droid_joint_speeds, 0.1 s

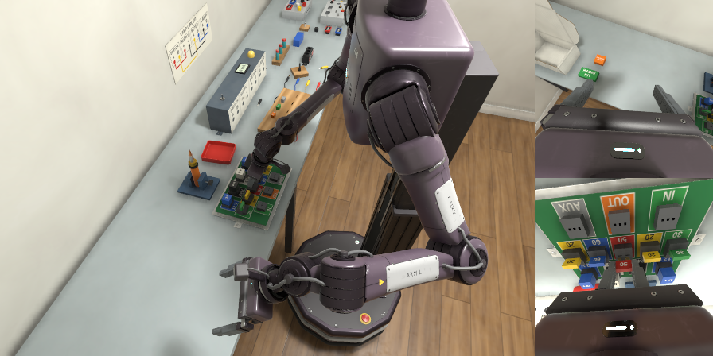R joints 2 21 -49 96 4 -74 63, 399 -77 63, 29 -8 -95, 27 96 0, 28. L joints -34 25 53 126 -65 -26 -121, 397 456 322, 75 2 -66, 4 -100 1, 110. Torso joints 919. Base. Camera 269 721 1051, 6 -63 -77, -100 -6 -3

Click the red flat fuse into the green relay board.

[0.01, -0.01, -0.02, -0.04, 0.01, 0.03, 0.00, 0.85, 0.00, 0.00, 0.00, 0.00, 0.00, 0.00, 0.00, 0.00, 0.000, 0.000, 0.000, 0.00]
